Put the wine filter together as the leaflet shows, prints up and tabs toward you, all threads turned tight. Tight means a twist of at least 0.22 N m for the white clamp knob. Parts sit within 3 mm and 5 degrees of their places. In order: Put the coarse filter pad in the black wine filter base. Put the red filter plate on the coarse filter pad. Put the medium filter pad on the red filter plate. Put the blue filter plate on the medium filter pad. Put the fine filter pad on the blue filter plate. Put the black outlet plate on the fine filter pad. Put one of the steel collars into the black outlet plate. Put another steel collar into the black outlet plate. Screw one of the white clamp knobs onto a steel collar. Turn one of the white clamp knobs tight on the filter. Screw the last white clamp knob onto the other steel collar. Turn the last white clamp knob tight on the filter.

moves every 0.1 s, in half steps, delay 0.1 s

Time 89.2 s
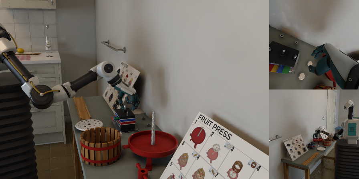C516 R494612554500600500600500506035t515522624i523572625m506571625r490540566l479539559e398591527

B510498528
B516497545
B520497558
R503500505498500500500 B521497562
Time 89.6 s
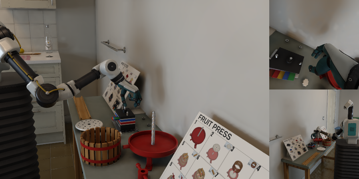C516 R498611568500600500599500513035t515522624i523572625m506571625r490540566l479539559e405591534

B520497557
B516497545
B509498527
hold
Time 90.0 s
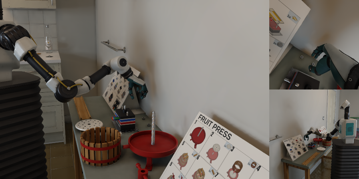C516 R506612602500600499596500528035t515522624i523572625m506571625r490540566l479539559e418591552

hold
hold
hold
hold
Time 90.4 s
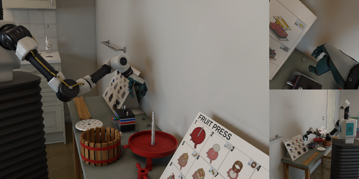C516 R505611604500600500595500530035t515522624i523572625m506571625r490540566l479539559e420591554

hold
hold
hold
R502510500500500498500
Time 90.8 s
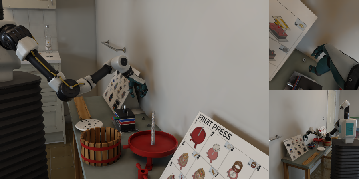C516 R506612605500600500595500530035t515522624i523572625m506571625r490540566l479539559e420591554

R509526502501500496500
R515546505503500495500
R519556504503500493500
R521566504504500489500
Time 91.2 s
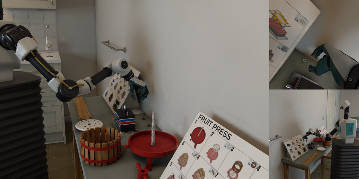C516 R508617605502600500595498530035t515522624i523572625m506571625r490540566l479539559e418592555

R524570505503500487500
R522568506504500489500
R517558505502500491500
R511546504503500493500
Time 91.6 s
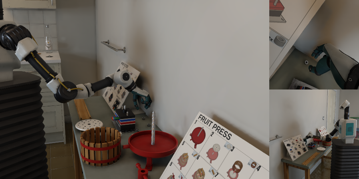C516 R513633606509600503595491530034t515522624i523572625m506570625r490540566l479539559e415595559

R509534502m501503500
R506520501
R504508501500500500500m501506501
hold
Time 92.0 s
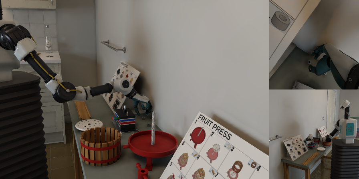C516 R514639606512599504595487530033t515522624i523572625m506567624r490540566l479539559e414596560

Rm500508501
hold
R503502504m500508500
R505510503m500508501
R505518503m500509501
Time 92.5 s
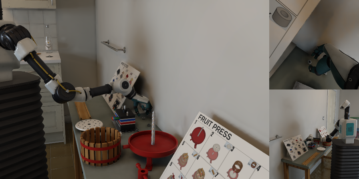C516 R514640606514599504594486530034t515522624i523572625m506569625r490540566l479539559e413596560

R505522503m500509501
R505522503
R507518503
R507512503m500508500
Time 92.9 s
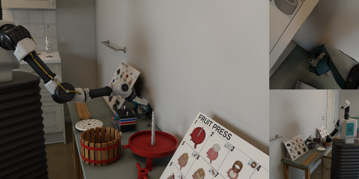C516 R514644606514599504594485530035t515522624i523572625m506571625r490540566l479539559e413597561

hold
hold
Rt500505500i500495500m500498501
Rt500511500i500489500m500490500
